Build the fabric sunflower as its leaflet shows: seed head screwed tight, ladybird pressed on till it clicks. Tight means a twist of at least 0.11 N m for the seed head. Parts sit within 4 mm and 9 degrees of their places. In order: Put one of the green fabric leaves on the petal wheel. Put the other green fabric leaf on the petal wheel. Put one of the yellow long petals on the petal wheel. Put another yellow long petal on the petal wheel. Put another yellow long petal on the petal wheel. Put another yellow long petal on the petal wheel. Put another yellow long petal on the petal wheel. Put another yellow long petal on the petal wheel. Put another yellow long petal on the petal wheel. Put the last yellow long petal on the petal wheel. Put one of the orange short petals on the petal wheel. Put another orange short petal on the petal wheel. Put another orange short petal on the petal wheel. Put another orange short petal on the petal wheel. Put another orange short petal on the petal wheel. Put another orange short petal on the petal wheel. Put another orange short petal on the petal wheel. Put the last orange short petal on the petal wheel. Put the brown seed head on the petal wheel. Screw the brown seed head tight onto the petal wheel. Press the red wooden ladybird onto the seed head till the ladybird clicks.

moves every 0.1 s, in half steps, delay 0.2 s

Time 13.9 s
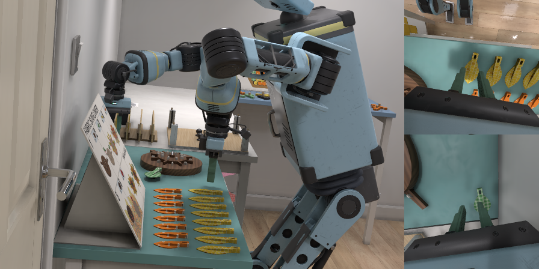C513 R435635792501600500401501486028e495566840 L520637703500600500494500400028e516539639

hold
hold
hold
R488506498499500510500
R476514496497500520500
R475520498499500523500
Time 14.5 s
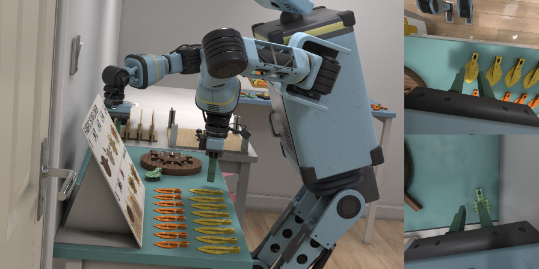C513 R434638792497600500401497486028e495568840 L520637703500600500494500400028e516539639

R477520499499502523500
R485520499
R494520500
R498512499499500502500
hold
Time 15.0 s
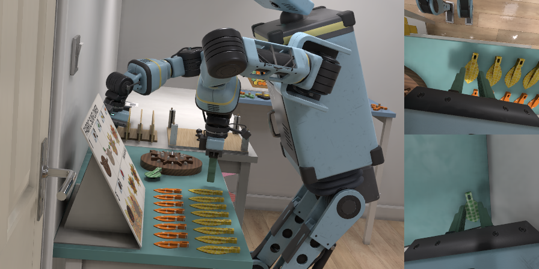C513 R429643792483598499402483487028e496571841 L520637703500600500494500400028e516539639

hold
R500500500500500500479
hold
hold
hold
